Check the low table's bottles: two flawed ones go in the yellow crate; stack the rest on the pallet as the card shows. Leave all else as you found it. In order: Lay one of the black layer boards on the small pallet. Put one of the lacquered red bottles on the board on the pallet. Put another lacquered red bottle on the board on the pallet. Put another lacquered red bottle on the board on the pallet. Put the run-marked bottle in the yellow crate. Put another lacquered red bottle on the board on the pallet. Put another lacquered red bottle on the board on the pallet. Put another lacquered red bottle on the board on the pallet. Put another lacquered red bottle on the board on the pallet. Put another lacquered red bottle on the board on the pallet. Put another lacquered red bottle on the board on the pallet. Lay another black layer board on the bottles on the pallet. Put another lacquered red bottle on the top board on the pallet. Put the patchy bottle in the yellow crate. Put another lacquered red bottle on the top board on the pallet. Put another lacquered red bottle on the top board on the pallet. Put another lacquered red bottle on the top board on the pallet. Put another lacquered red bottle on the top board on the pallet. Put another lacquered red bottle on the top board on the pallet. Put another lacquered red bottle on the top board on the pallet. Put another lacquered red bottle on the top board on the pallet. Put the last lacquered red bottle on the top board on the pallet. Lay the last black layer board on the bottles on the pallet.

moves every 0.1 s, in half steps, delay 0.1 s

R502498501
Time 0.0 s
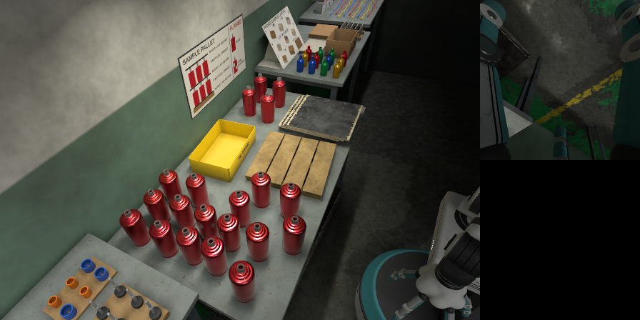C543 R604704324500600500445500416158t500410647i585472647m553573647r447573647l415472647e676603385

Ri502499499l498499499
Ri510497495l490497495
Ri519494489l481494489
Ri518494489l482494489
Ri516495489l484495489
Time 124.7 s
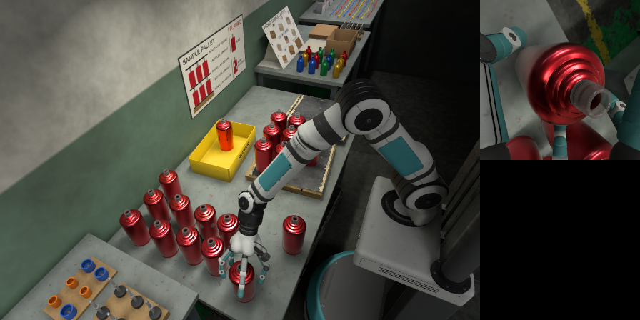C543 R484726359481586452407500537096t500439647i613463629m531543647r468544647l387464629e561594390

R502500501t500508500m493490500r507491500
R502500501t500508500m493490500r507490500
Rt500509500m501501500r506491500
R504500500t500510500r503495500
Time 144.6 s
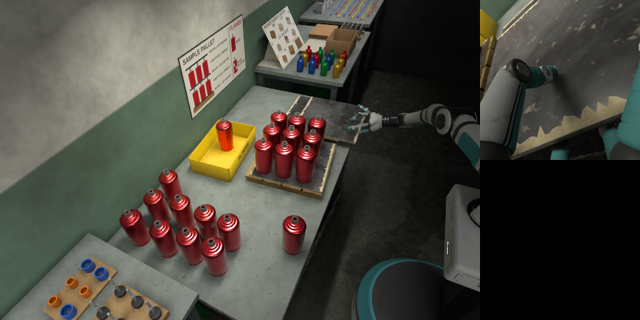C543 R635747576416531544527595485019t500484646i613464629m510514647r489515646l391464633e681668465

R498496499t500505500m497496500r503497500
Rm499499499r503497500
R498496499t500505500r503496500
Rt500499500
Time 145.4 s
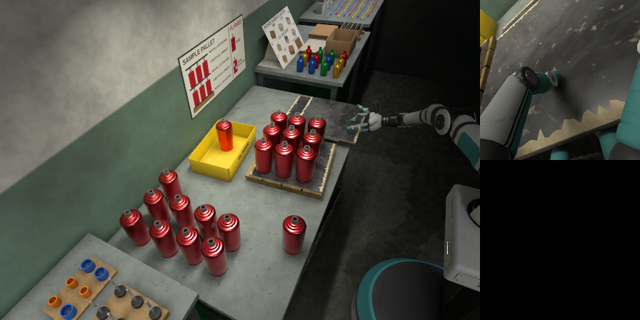C543 R635747576416531544527595485007t500491645i609464632m506511646r493511646l392465634e681669465

Rt500527478i494502505l506502504
R502484497t500526479i494502505m486476480l505502504
R502462497502500501500i494502504r514478481l506502504
R501440498i494502504l507502504
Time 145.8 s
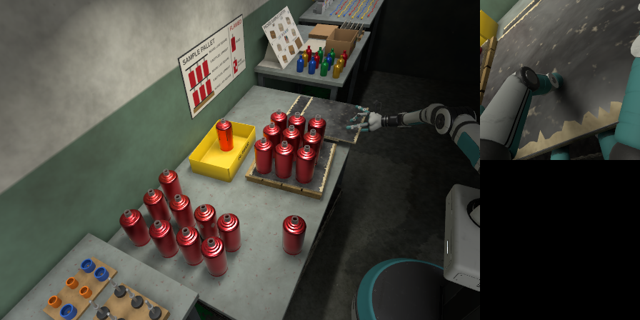C543 R635744576416530545527595486006t500492644i602467638m506511646r494511645l398467639e681665465

R502430497i494502504l505501503
R502426497501500503500i493502504l505501503
R501426498i493502504l505502503
R501428498501498503500
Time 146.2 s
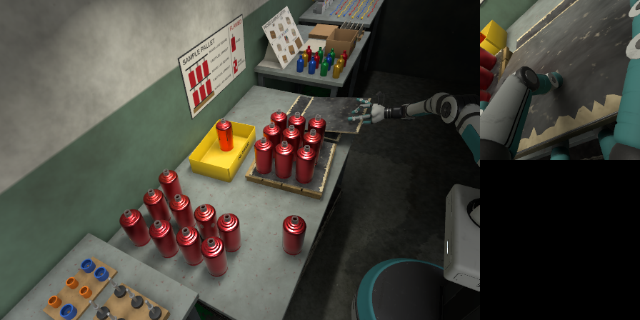C543 R635730576416529545526596486005t500491645i595469642m505510645r494510644l405469643e681652464

R501426498503498502500i495502503m487477482r513480483
R502426497
R500426496502500504500
R498428496t500529477m488478483r513481484l502500500
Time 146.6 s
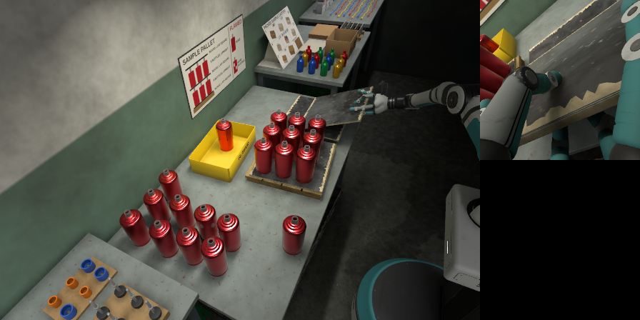C543 R635715576415528545525596487006t500490646i590470645m505510645r494510645l408469644e681641462

R493426493503502507500
R486428489505506508500
R477432483507508512500t500528477m488476481r513479483l501502501
R469438478508510514500
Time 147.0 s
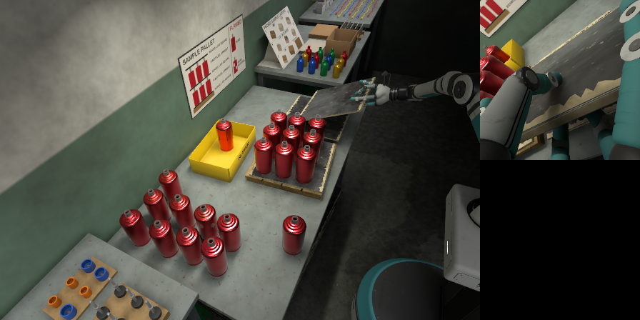C543 R632701574416525549522597488006t500491646i590470645m505510646r494510645l410469644e679629458

R464444475509512513500
R467452474507512512500
R472460477507510512500m489475481r512479483
R483472487506506509500
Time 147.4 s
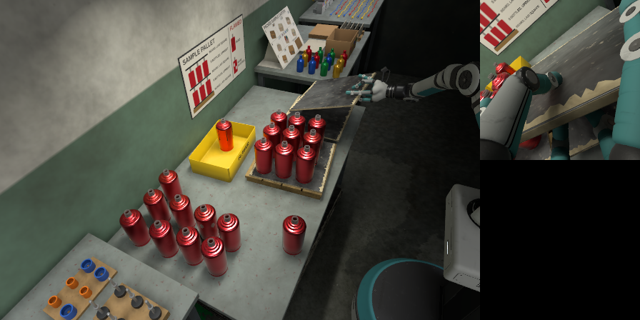C543 R624690569420517557514598490006t500491646i590470645m505510646r494510645l410470645e675618452

R491486492
hold
R502496497504500505500
hold
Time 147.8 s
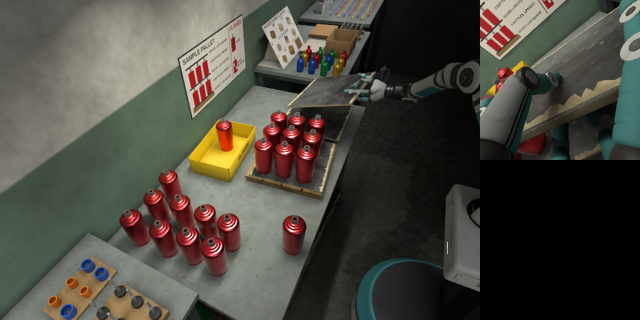C543 R624690569420517558514599490006t500491646i590470645m505510646r494510645l410470645e674617452

Rm490475481r512478483
R492488490503502507500
R478478479505506510500
R462464466510512514500
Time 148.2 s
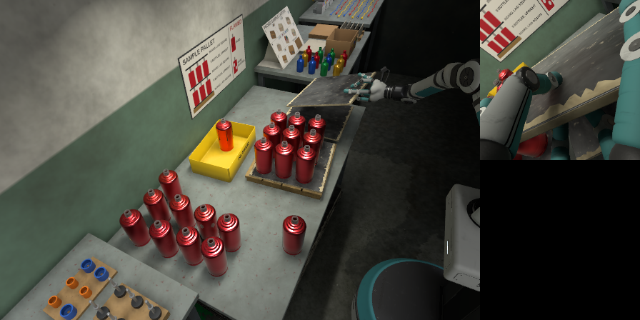C543 R620687566422513561510599491006t500491646i590469645m505510646r494510645l410470645e672615450

R448456455514514516500
R442452446514514516500m491474481r511478483
R438452441514514516500
R437454439514510516500
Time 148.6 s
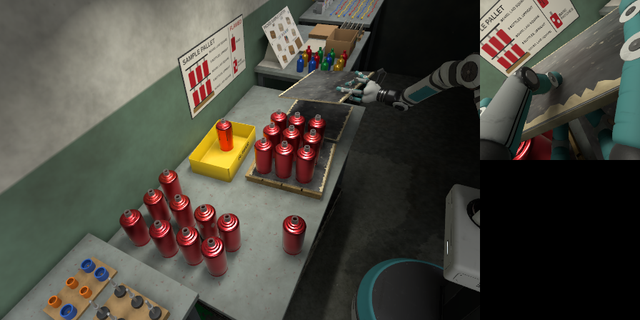C543 R608678555428502570501600498006t500491646i590469645m505510646r494510645l410470645e665605442

R436460436513504513500
R439468433513500513500
R439474428511494512500
R441480425510488511500
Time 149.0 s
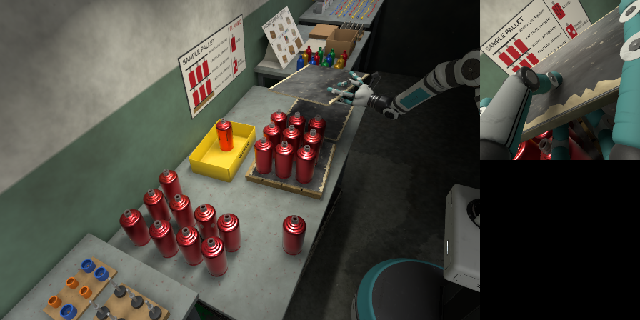C543 R596672543428494570495600504006t500491646i590469645m505510646r494510645l410470645e658599435

R444484424509484508500
R445490422509480508500t500529476m492474481r510478483
R445494422508476510500
R447494423506476506500
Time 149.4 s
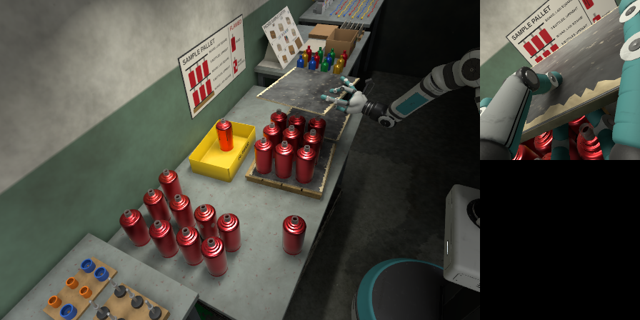C543 R583671526420489559491599506006t500491646i590469645m505510646r494510645l410470645e654597431

R447492426504478505500
R450492430502480501500
R454494435501482498500m493473482r509478484
R461496442499484497500
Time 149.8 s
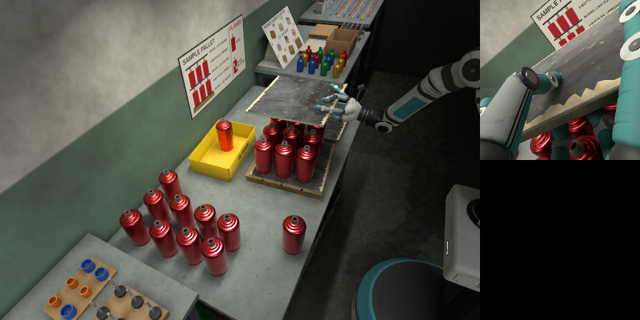C543 R572671510412491547492600504006t500491646i590469645m505510646r494510645l410470645e652594426

R467498451499486497500
R480508464499488497500
R497522475
R510534485
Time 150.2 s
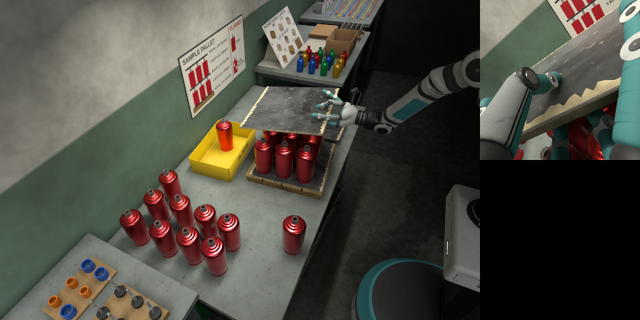C543 R568675501408496539496600502006t500491646i590469645m505510646r494510645l410470645e651593424

R515538491502498504500
R516538494
R514536492501500503500t500530475m494473482r508478485
R512532493
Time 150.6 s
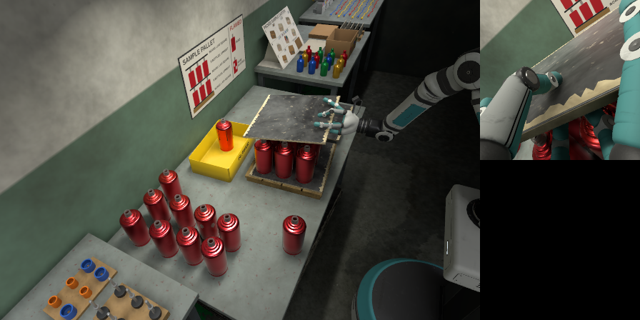C543 R570683500408497539497600501006t500491646i590469645m505510646r494510645l410470645e650597429

R508528495500500500500
R507526497499500497500
R507524497499500497500
R505522496498500499500
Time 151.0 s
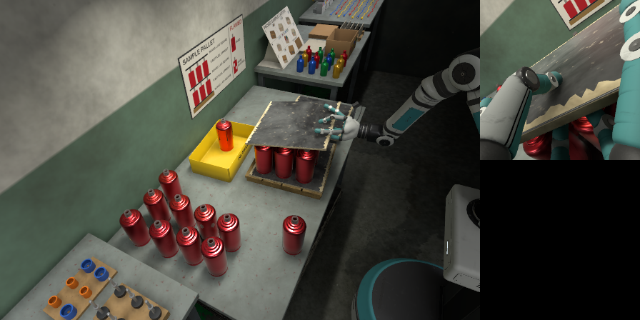C543 R571689500408501539501600500005t500491646i590470645m505510645r494510645l411471645e649599432

R504522498498500499500
R504520498499500497500
R504518498499500494500
R502516497499500494500
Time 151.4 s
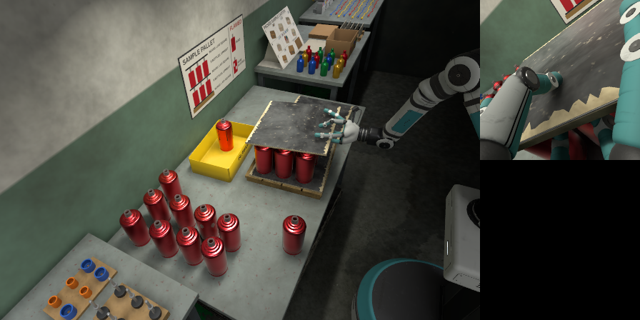C543 R572695500408504539504600498005t500491645i590471645m506509646r494510645l411471645e648601434

R502516497497500493500
R501512498
R501504498499500497500
Rt499528477m494473482
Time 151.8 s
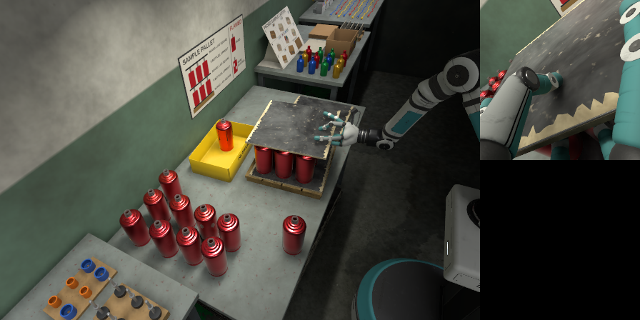C543 R572698500408507539507600497005t500492645i590471645m506510646r494510645l411471645e648602434

hold
hold
R503498499499500497500t500515490m495487492r504489493
R504498498t500501500m499500500r500499500
R504496498499500497500t500499500m501500500r500501500
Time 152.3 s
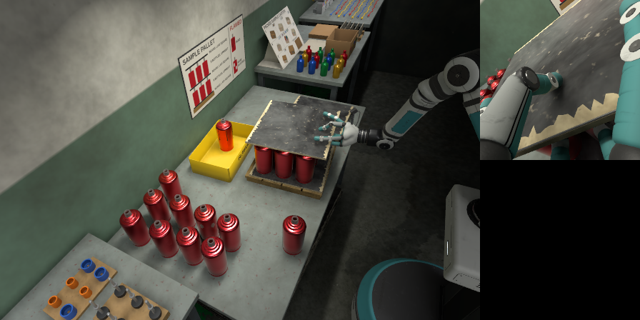C543 R572698500408509539508600497007t500491645i590471645m506511646r493511646l411471645e648601434

R508498495m501500500
R521496490498500499500t500500499r500500499
R540496482499500497500t500500499m500500499
R549496479499500497500t500495499i502500499m503503498r497503499l498499499
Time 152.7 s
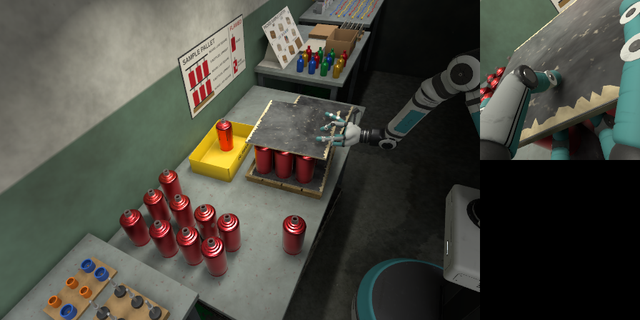C543 R578698497409511539510599496011t500489645i590471645m508513647r492513646l411471645e651599432

R553496477t500488500i512496493m506506498r494507499l488496493
R553496477498500499500t500489501i516495490m507507499r492508500l482494489
R550498477499500497500i517494488r495505501l482494488
R546496480499500497500t500498501i512496491m502502501r498501501l488496491
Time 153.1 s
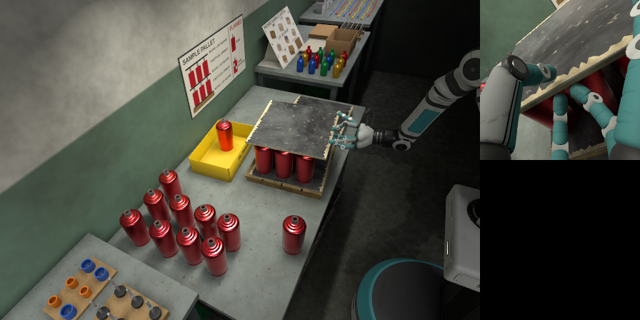C543 R588697493409512539512599495030t500478646i604467637m514519645r486520645l395466636e657596431

R540496482t500500501i508497493m500499501r501498501l493498494
R524498489i505498496m499499501l495499496
Rl497499497
hold
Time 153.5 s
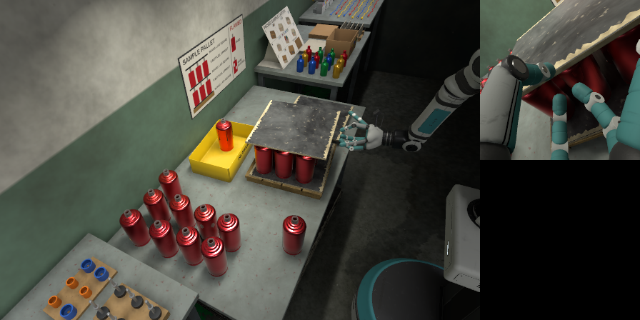C543 R593697491409513539512599495029t500478647i612463630m513518646r487518646l388464630e660594430

Ri501500499
hold
hold
R503498499
R503500499
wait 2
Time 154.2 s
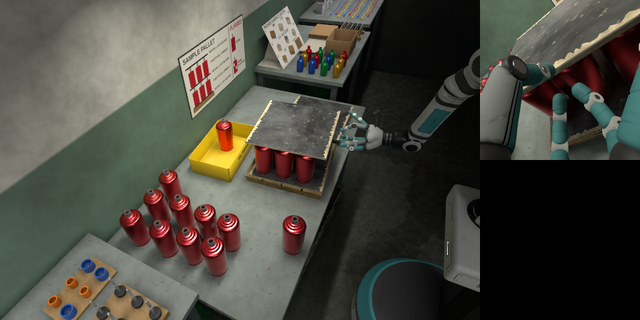C543 R593697491409513539512599495028t500478647i613463629m513518646r487518646l388464629e660595430

hold
R502468497504492493500t500496500m502503500r498503500
R501440491511486486500t500493500m504505500r496506500
R495430478519484481500t500490500m506508500r494509500
R486436465523482479500t500489500m507509500r493510500
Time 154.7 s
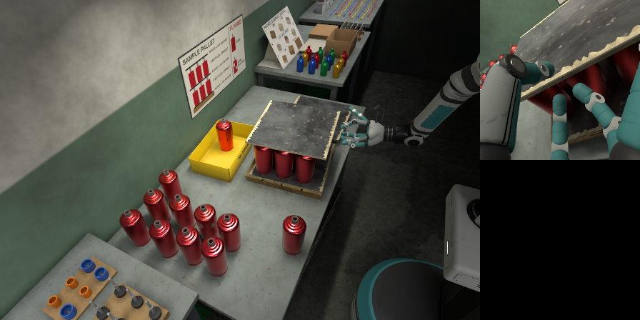C543 R593688488407518533521598504040t500472647i613463629m516522646r484522646l388464629e663587420

R478448453526480478500t500489500m507510500r493510500
R473460445526480478500t500489500m507510500r493510500
R471468441526482478500t500489500m507510500r493510500
R472470440527482479500t500488500m507510500r493510500
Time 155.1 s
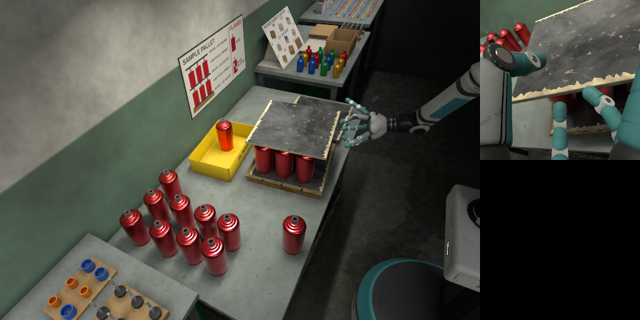C543 R587679477407528524534590526068t500458647i613463629m525534646r476534646l388463629e665580404

R470472439527480479500t500488500m507510500r493510500
R469472440526480481500t500488500m507510500r493510500
R471474441526480481500t500489500m507510500r493510500
R472474440526478481500t500489500m507510500r493510500
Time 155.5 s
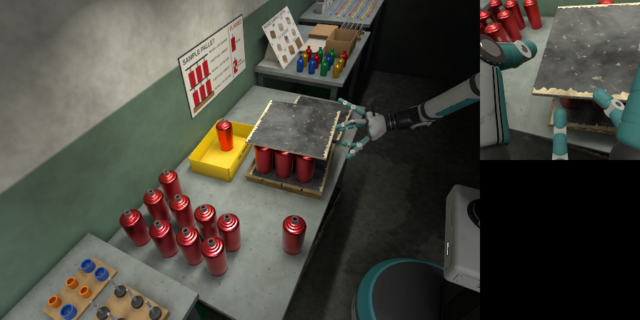C543 R580674464409538518542576549096t500443647i613463629m533545647r467545646l388463629e668576389

R472474440525478483500t500489500m507510500r493510500
R471474441525478483500t500489500m507510500r493510500
R470474443527476484500t500489500m507510500r493509500
R470474443527476484500t500489500m507509500r493509500
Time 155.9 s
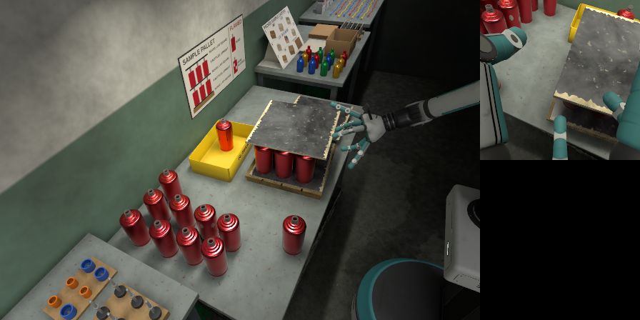C543 R575669452412546512541561567121t500431647i613463629m540555647r460556647l388463629e673575378

R470476443524476484500t500488500m507509500r493509500
R472478444523478486500t500488500m507509500r493510500
R478482456519480488500m506508500r494508500
R484486469513486491500t500495500
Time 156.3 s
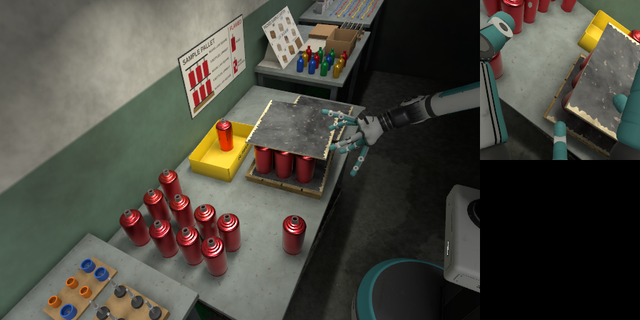C543 R568665440416554507534542584150t500416647i613463629m549567647r451567647l388463629e678576372

R492492483506492494500
hold
hold
hold
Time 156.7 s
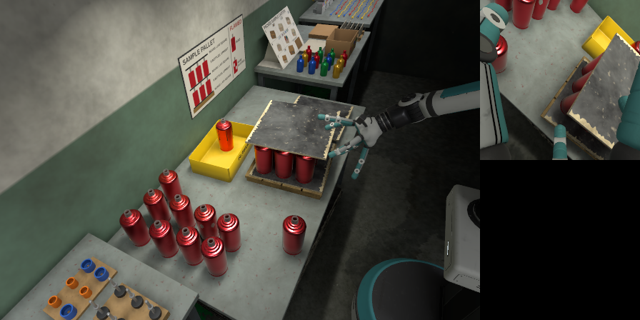C543 R567663436418556505531537587158t500413647i613463629m551571647r449570647l388463629e679576371

hold
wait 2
R501500503
hold
hold
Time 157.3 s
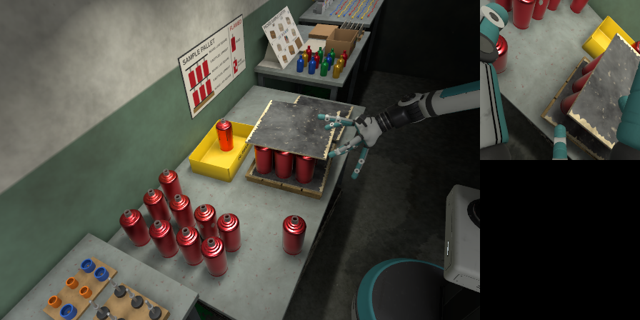C543 R566664437418556505531538587158t500413647i613463629m551571647r449570647l388463629e679576371

hold
B502502500
B509507500
B518514500
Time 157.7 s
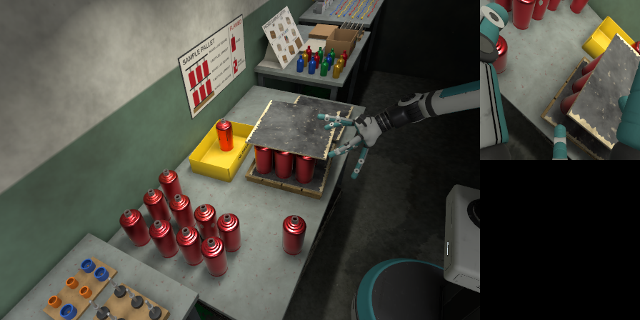C543 R564663436417556505531538587158t500413647i613463629m551571647r449570647l388463629e677576371

B527521500
B535527500
B542533500
B547537501
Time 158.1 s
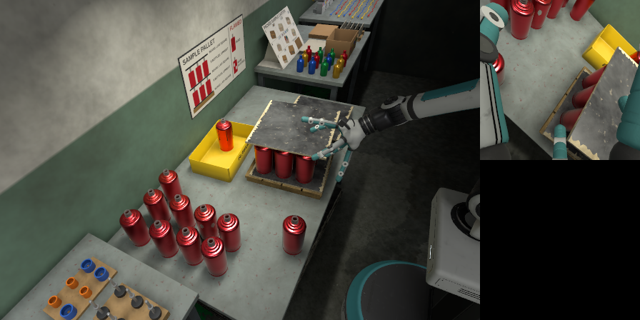C543 R544663432417556505531538587158t500413647i613463629m551571647r449570647l388463629e659576368

B550539501
B551540500
B551540500
B549538500
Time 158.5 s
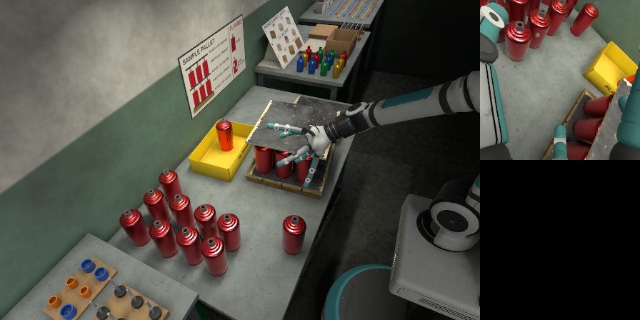C543 R515664427418556505531538587158t500413647i613463629m551571647r449570647l388463629e632576362

B545535500
B539530501
B532525501
B523519500
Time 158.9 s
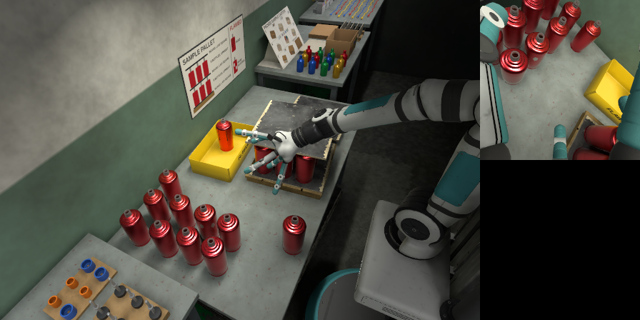C543 R497664423418556505531538587158t500413647i613463629m551571647r449570647l388463629e610576358

B514512500
hold
hold
R503500499 B500500500
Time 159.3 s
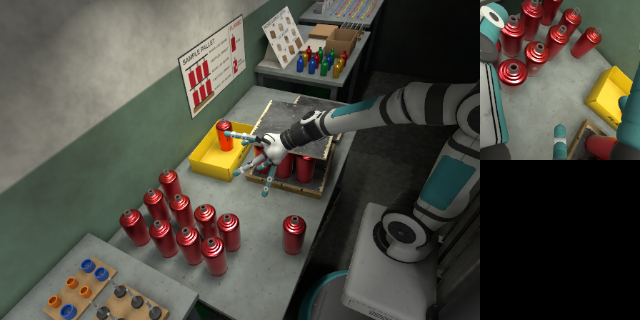C543 R493663422417556505531538587158t500413647i613463629m551571647r449570647l388463629e606576357

R489516488507492497500
R475534477514486492500
R467546470520480491500
R463552465521474490500
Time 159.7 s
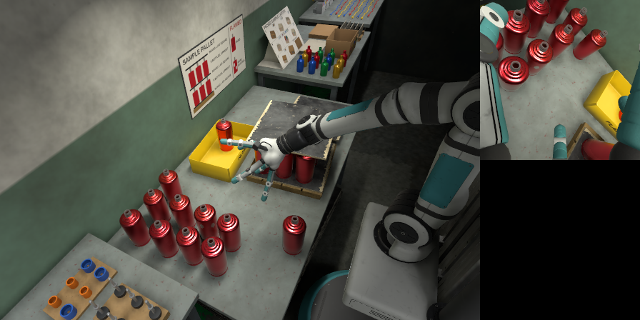C543 R488670418420559502524528593158t500413647i613463629m551571647r449570647l388463629e602575361

R460556463522472488500
R461558461524472489500
R461556461524472489500
R464552463521472490500
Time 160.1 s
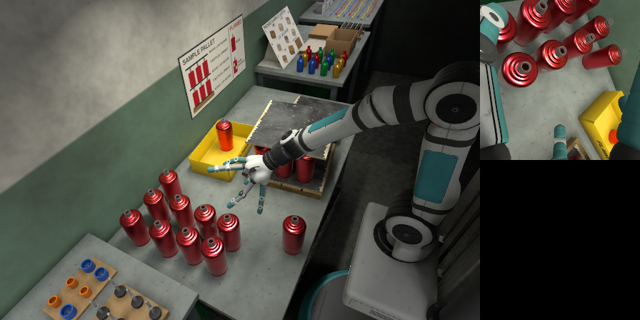C543 R479683409425567497505510599158t500413647i613463629m551571647r449570647l388463629e591576368

R472544470517478492500
R480530480513484494500
R490514489
hold
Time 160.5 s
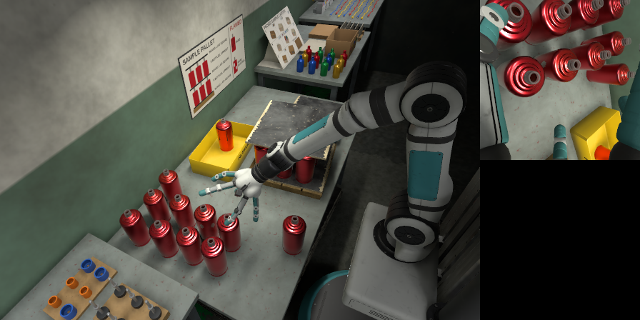C543 R474690404429571495493500600158t500413647i613463629m551571647r449570647l388463629e584577371

R503498499500498500500
R503498502
hold
R502502501t500502500m499499500r501499500
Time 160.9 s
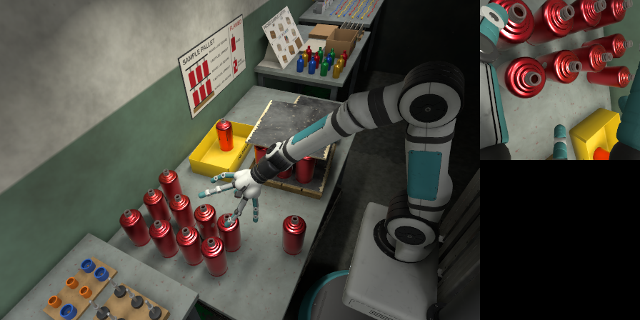C543 R474690404430571494492500600158t500413647i613463629m551571647r449570647l388463629e584577372

R503522502499502502500t500505500m497496500r503496500
R503546502t500508500m495494500r505493500
R502570504t500510500m494492500r506492500
R501584506t500509500m494492500r506491500
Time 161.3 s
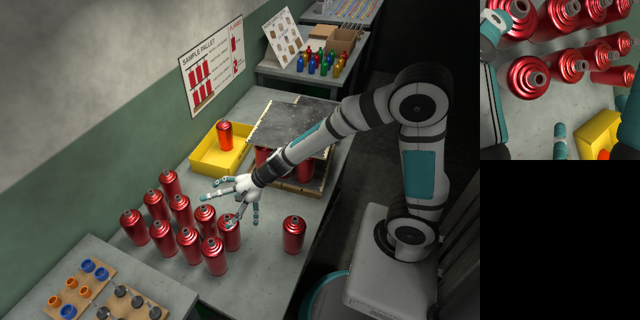C543 R474702404429570494492500600138t500423647i613463629m545563647r455562647l388463629e577579375

R503590507t500507500m494491500r506491500
R504586505t500505500m494491500r507491500
R503576502t500505500m494491500r507491500
R503566499t500506500m494491500r507491500
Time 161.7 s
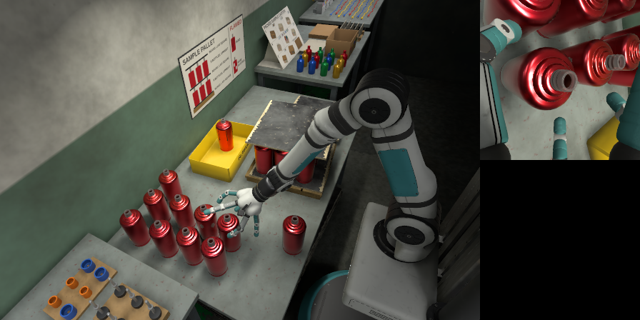C543 R474719405429570494492500600119t500430647i613463629m539554647r462553647l388463629e563586384

R503552499t500507500m494491500r507491500
R503538499t500508500m493491500r507491500
R503520499t500508500m493491500r507490500
R502506501t500508500m493491500r507490500
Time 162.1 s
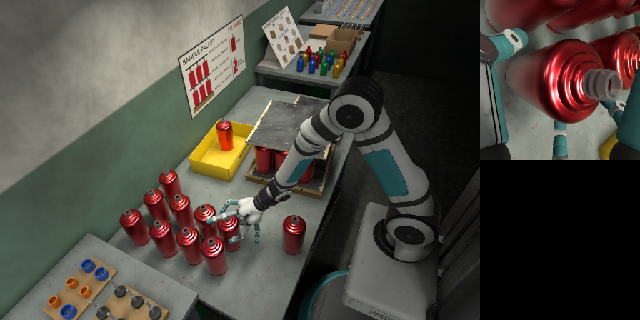C543 R474728405429570495492500600093t500440647i613463629m531542647r470541647l388463629e556591388

R502500501t500508500m493491500r507490500
Rt500508499m500500499r503495499
R503500499t500509499r500500499
R503500499t500510500r499501500
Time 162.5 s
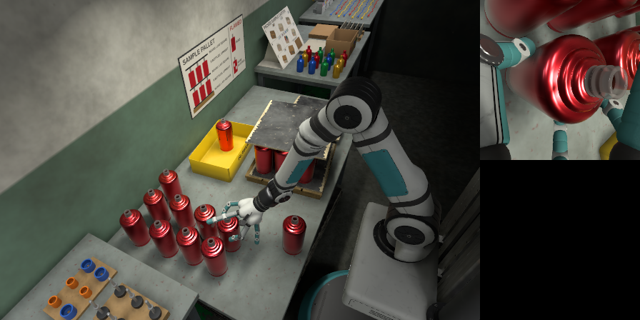C543 R474728405429570495493500600082t500450647i613463629m530542647r474537646l388463629e556591388

Rt500512500
Rt500505499i499500501m495493499r504494499l501500501
Rt500516494i495502505m487481495r512483494l504501504
Rt500528488i494502505m481472490r519474488l506502505
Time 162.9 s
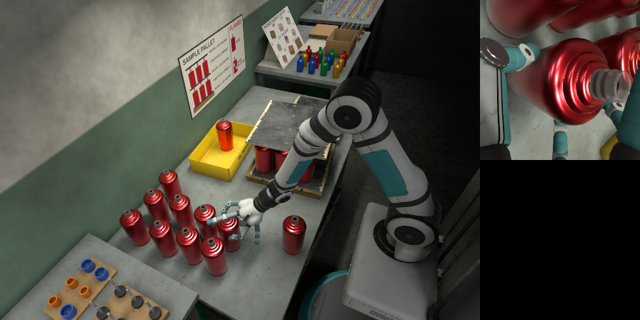C543 R474728405429570495493500600078t500452646i611464631m528541646r474535646l389464631e556592388

Rt500532487i494502505m481472489r519474488l506502505
Rt500534486i494502505m481472489r519475488l506502505
Ri494502505l506502505
Ri494502505l506502504
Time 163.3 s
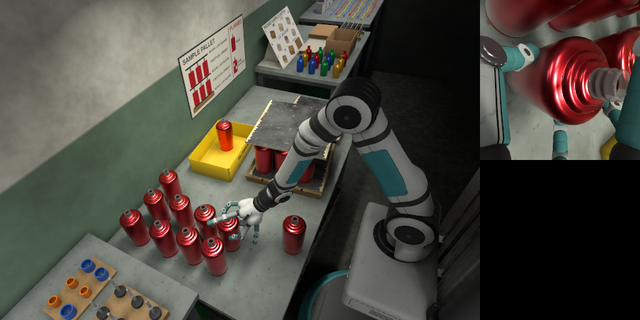C543 R474728405429571495493500600076t500453646i604467637m528540646r475535646l396466637e556592388

Rt500533487i494502504r519475488l506502504
Rl506502504
R503476499l507502504
R504448500i496501502l507502504
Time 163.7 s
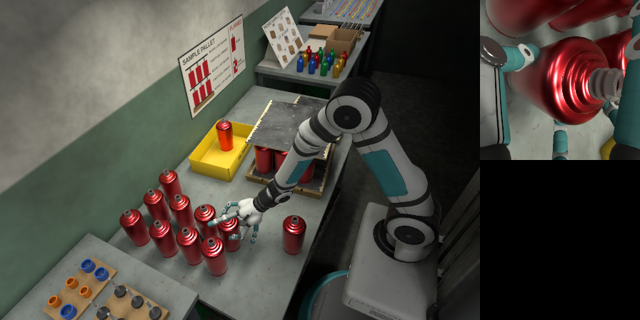C543 R474725405429571495492500600076t500453646i598468641m527540646r476534646l404469642e557591387

R511422498500496500500i495501503
R520406494500492500500i495502503l505502502
R527398491499488502500i495501502
R529394488499486502500
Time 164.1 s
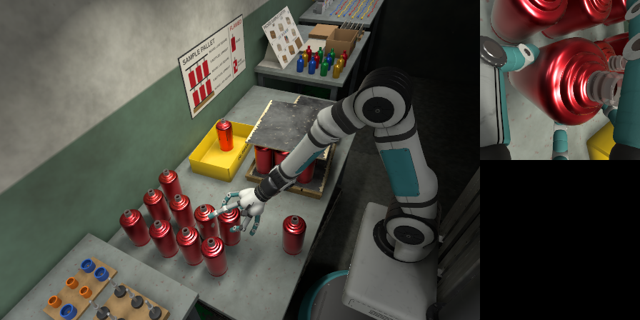C543 R478708404430570491487500599076t500453646i593470643m527540646r476534646l410471644e573581379

R529394488500486500500i497501501r519477489l501500501
R531392489500486500500i497501501
R531392492500486500500
R533394497500488500500
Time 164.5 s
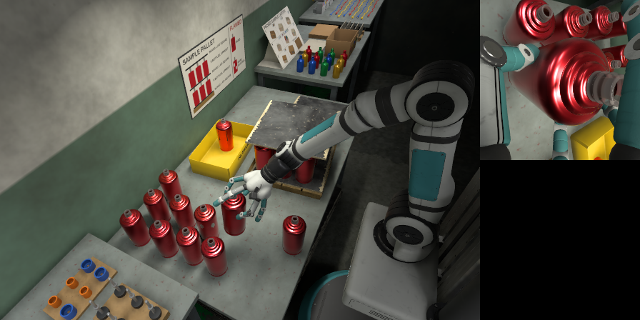C543 R484686401431571484477500597076t500453646i589471645m528540646r476534646l410471645e592576368

R536398511498490499500
R541402529497492501500
R541416555
R540434575500502500500
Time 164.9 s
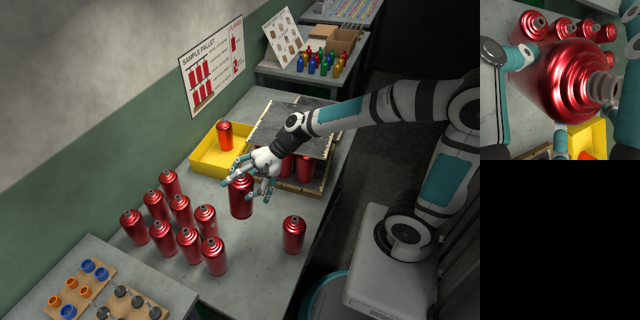C543 R492666406432570480472500596075t500453646i589471645m528540646r476534646l411471645e603576360

R537456590500506500500
R534474600500510500500
R531486605500512500500
R531490605500514500500
